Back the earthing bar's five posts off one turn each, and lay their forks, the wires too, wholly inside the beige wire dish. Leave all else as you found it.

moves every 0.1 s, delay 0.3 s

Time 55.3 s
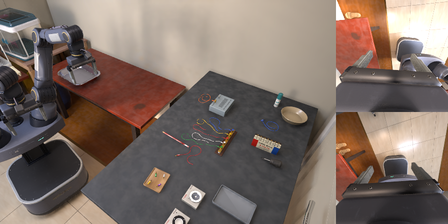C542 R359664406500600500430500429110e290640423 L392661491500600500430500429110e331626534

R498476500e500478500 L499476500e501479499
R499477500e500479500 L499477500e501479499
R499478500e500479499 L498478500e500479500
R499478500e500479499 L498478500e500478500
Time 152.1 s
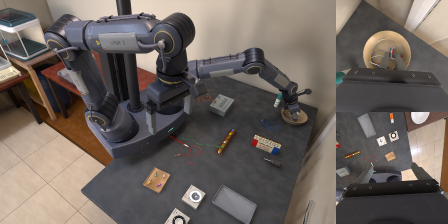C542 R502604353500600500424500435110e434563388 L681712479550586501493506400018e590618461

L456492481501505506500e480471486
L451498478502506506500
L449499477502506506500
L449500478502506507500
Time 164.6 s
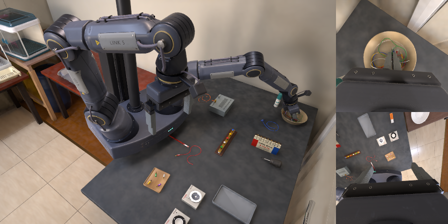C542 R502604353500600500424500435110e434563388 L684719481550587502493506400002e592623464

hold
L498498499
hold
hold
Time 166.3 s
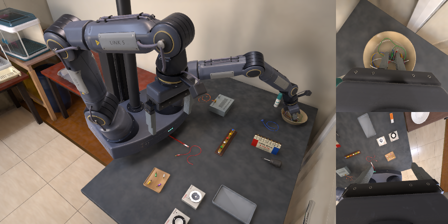C542 R502604353500600500424500435110e434563388 L684718481550587501493506400018e592623463

L497456500e491474494
L494454500e488472493
L489457499500500500540e486469494
L484458499500500500540
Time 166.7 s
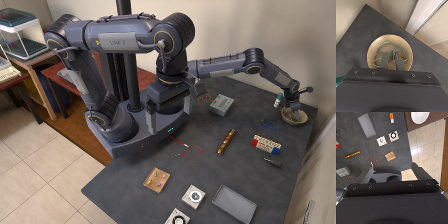C542 R502604353500600500424500435110e434563388 L684710481550587501493506400018e591619463

L481463499500500500540
L483471499500500500540
L487478499500500500539
L491485499
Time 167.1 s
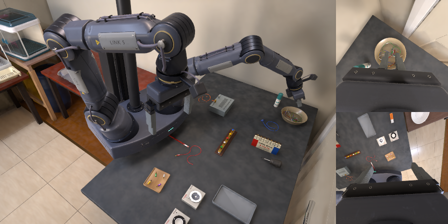C542 R502604353500600500424500435110e434562388 L679692480550587501493506400018e584604461

L495491500
L497497500
hold
hold
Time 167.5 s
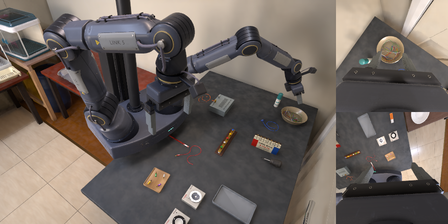C542 R502604353500600500424500435110e434562388 L674684480550587501493506400060e578595460

hold
hold
hold
hold
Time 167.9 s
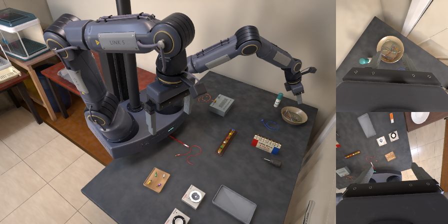C542 R502604353500600500424500435110e434562388 L674683480550587501493506400060e578595460

hold
hold
hold
hold
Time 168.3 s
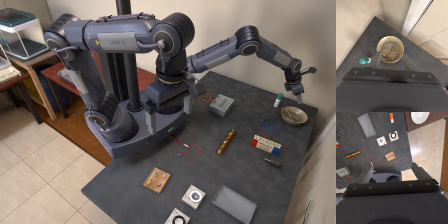C542 R502604353500600500424500435110e434562388 L674683480550587501493506400060e578595460

done
